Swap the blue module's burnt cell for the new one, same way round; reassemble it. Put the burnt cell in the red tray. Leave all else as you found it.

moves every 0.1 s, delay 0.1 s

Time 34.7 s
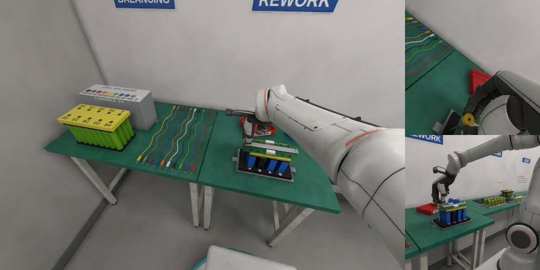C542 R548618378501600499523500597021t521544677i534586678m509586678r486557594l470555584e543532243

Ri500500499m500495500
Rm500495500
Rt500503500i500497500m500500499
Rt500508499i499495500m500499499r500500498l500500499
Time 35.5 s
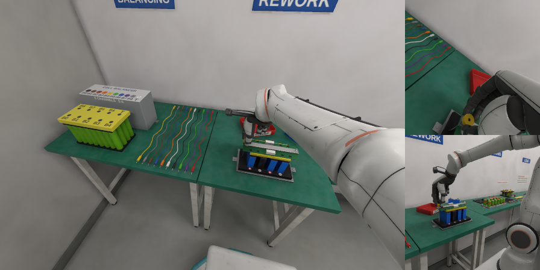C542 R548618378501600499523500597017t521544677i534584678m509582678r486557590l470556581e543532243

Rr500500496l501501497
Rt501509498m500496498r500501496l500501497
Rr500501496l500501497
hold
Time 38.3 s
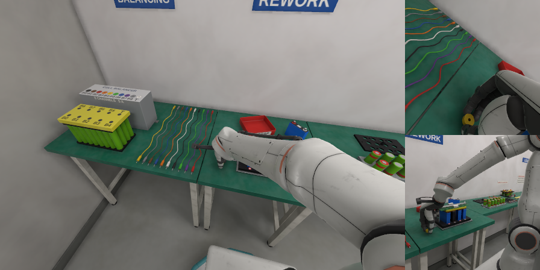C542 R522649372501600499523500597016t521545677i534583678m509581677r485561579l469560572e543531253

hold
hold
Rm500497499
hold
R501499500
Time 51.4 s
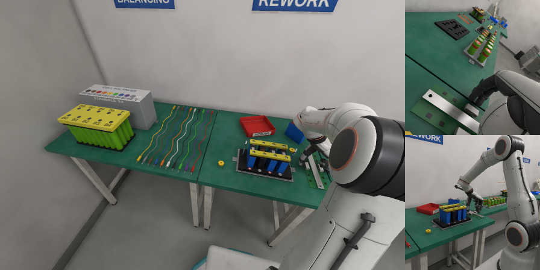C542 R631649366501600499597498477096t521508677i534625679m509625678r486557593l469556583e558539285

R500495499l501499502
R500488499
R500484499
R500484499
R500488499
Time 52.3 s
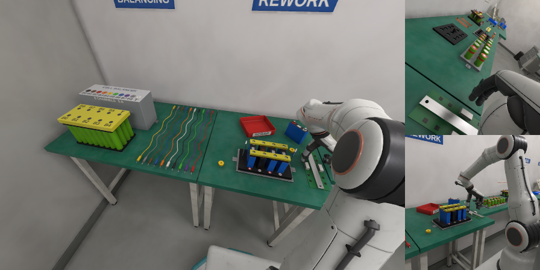C542 R631642366501600499597498477096t521508677i534625679m509625678r486557594l470555585e557538282

Ri499501500m500499499
Rt500495501i497507501m498482495
Rt500486500i493516500m498451471
Rt500481499i491519499m499445446
Rt500483498i491515497m501462443
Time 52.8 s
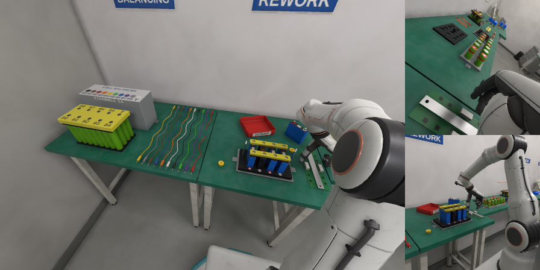C542 R631642366501600499597498477093t521498677i528638679m507586659r486557594l470555585e557538282

Ri497508498m501486466
Ri498503499m501496487
Rm501499492
Rm500501493
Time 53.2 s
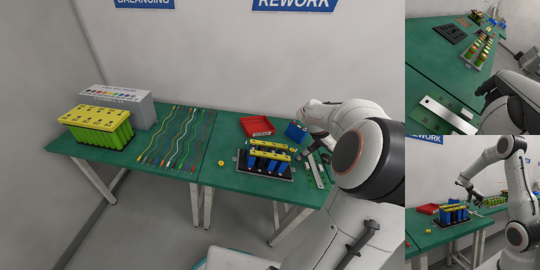C542 R631642366501600499597498477099t521485675i522649676m508561612r486557594l470555585e557538282

hold
Rt500505502i499494502
R499493499t500512501i499486502
R499483499t500516501i500483501
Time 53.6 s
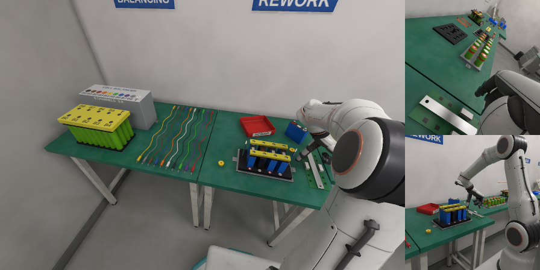C542 R631642366501600499597498477095t521487676i521645677m508562605r486557594l470555585e557538282

R496471499501498500500t500512500i500488500
R493462500500496500500t500511500i500491500
R486456499500490500500t500513500i500488500
R478456499500482500500t500513500i500488500
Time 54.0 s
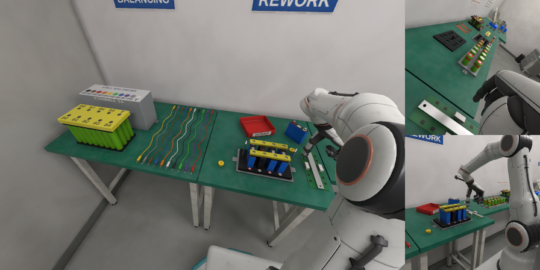C542 R629629366502600499598498482068t521505677i521627678m508562605r486557594l470555585e554536278

R470461498500475500500t500511500i500489500
R464468498499471500500t500509498i500488490
R460477497500470500500t501509492i501488485
R459485497500469500500t501510485i502489481
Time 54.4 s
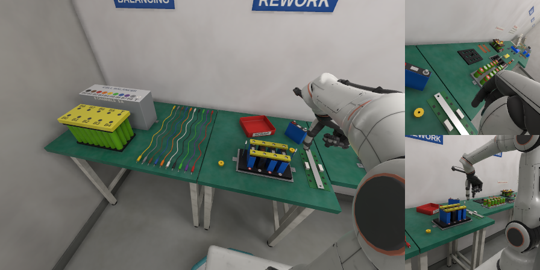C542 R615614366503600499598498520044t521520675i521608672m508562605r486557594l470555585e547532262

R459493497500469500500i502490488
R458498498501470500500t500503491i501496494
R458502498501470501500t501507492i500498499
R458506498501469501500t501505494i500497500
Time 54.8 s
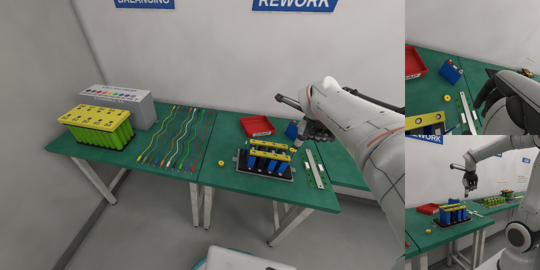C542 R598611365504600500579497561030t522529660i524598657m508562605r486557594l470555585e541532245

R459510497501469502500t501503496
R460513497501470502500t501501499
R464516498501472501500t500502500
R470518499500476502500t500504500
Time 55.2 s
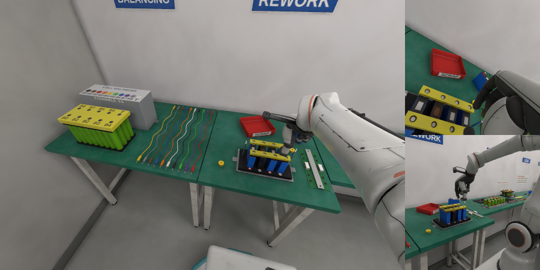C542 R580615364504600502544497590023t524534655i524596657m508562605r486557594l470555585e538533234

R478519499500484502500t500503499i500497499
R489518500t500501500i500499500
R496513500t500501500
R499506500
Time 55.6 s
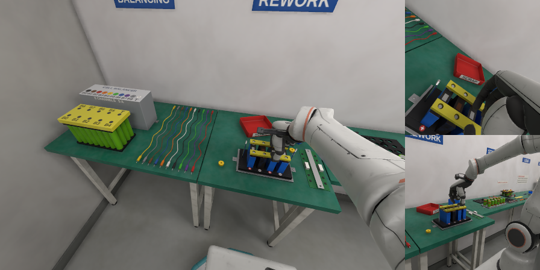C542 R572623364503600502525497597020t524537655i524595657m508562605r486557594l470555585e538533233

hold
hold
R500505499500500501500
R500510499
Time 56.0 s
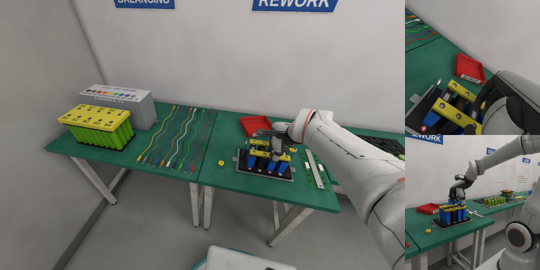C542 R572624364502600503526497597019t524538655i524595657m508562605r486557594l470555585e538533234

R500514499
R500514500
R500509500
hold
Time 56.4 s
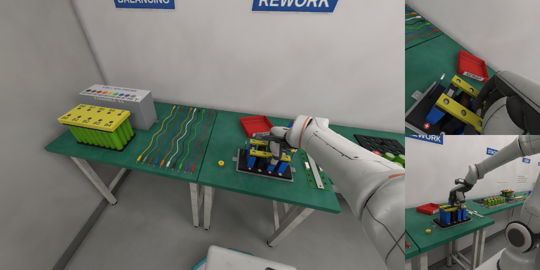C542 R572630364502600502526498597019t524538655i524595657m508562605r486557594l470555585e538533235

hold
hold
Rt501505500i501494500
hold
Ri501494500
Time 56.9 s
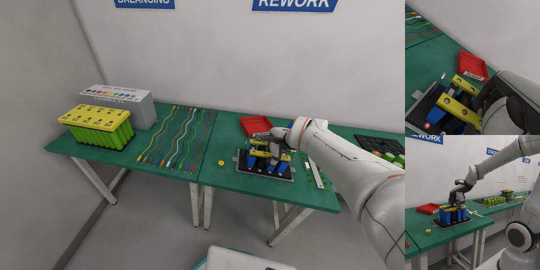C542 R572630364502600503526497597016t524540655i525592657m508562605r486557594l470555585e538533235

Rt500502500i500494500
R501499500i500494500
Rt500502500i501494500
Rt500499500i500498499
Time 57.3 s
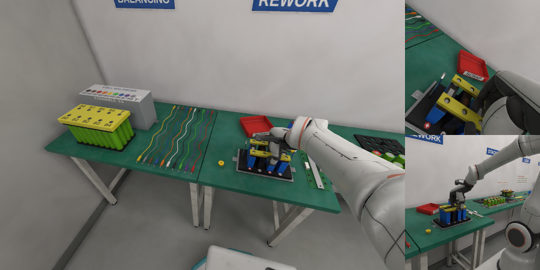C542 R572630364502600502526497597010t524543655i525586658m508562605r486557594l470555585e538533235

Rt500502498i500497497m500500499r500500499l500500499
Rt501505497i501494496m501500495r500500496l500500496
Rt501507497i501493497l501501496
Rm500500495r500500496l501501496
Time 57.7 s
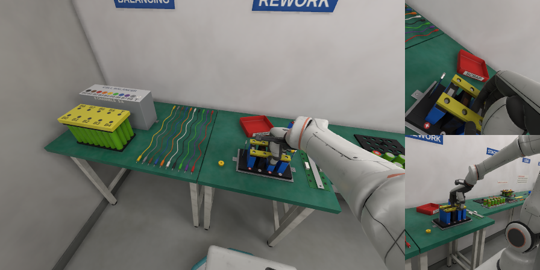C542 R572630364502600502526497597008t525543654i525584656m509562602r486557591l470556582e538533236

Rt500508498i501493498m500500496r500500496l501501496
Rm500500496r500500496
Rm500500496r500501496l500501497
Rt501508497m500500496r500501496l500501497
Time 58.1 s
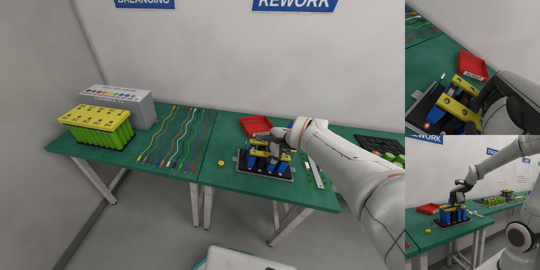C542 R572630364502600502526497597008t524544654i525584657m509562596r486557586l470557577e538533236

R500496499m500500496r500501496l500501497
R500489499m500500496r500501497l500501497
R499481502500502500500
R497476505500504500500i501492496m500502498r499502498l500501498
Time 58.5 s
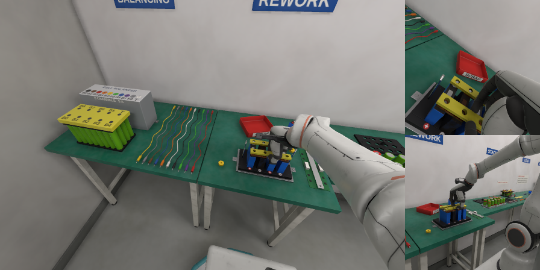C542 R572627364502600502526497596008t524544654i525584657m509562591r486558582l469558574e538533235

R494476508500508500500
R491480511500514500500
R489484514500517500500m500500499r500502499
R487484517500519500500
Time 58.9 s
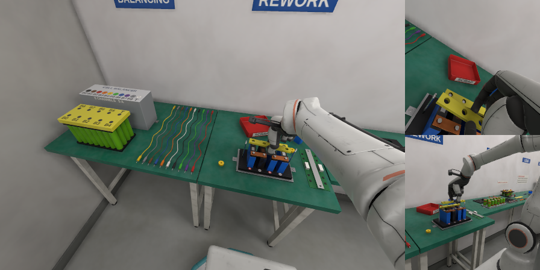C542 R569618368502600503541497591009t524544654i525584657m509564590r486560580l469559572e539533234

R485484521500523500500
R482485525500527500500
R480488529500530500500
R478492530499531500500
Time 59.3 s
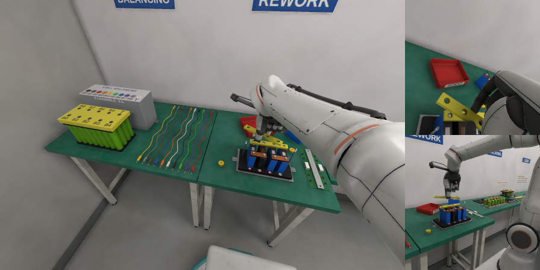C542 R562611378503600502572496570008t524544654i525584657m509564589r486561579l469559572e543532244

R478499531499531500500
R478504530499530500500
R478511529499530500500
R480517528499529500500
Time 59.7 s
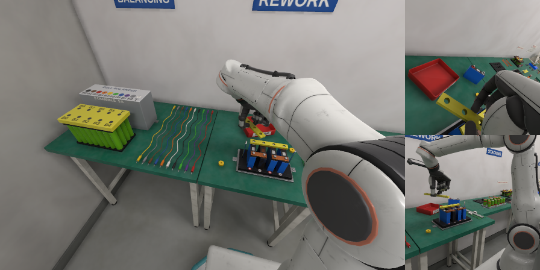C542 R552610391504600501595496529008t524544654i525584657m509564589r486561579l469559572e540533270

R482527526499527500500
R482536524499526501500
R485544520499523501500
R489548514499518500500
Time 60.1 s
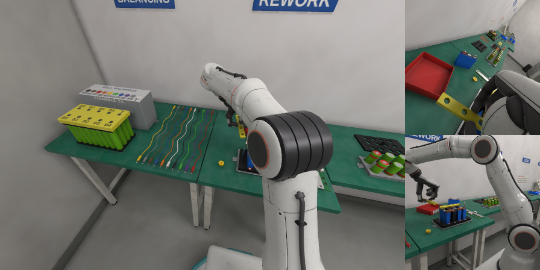C542 R544623402504600499599495489008t524544654i525584657m509564589r486561579l469559572e532545298

R492551509500512501500
R495550506
R498543503
R499535500
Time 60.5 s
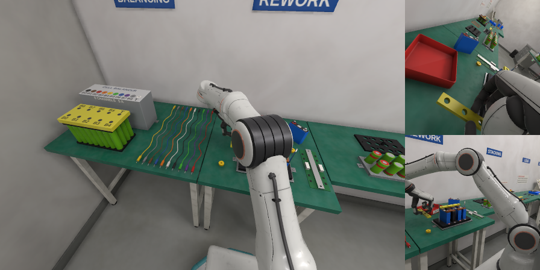C542 R541645406505600498596495474008t524544654i525584657m509564589r486561579l469559572e528556312

R500525499
R501517499
R501509498
R501503498
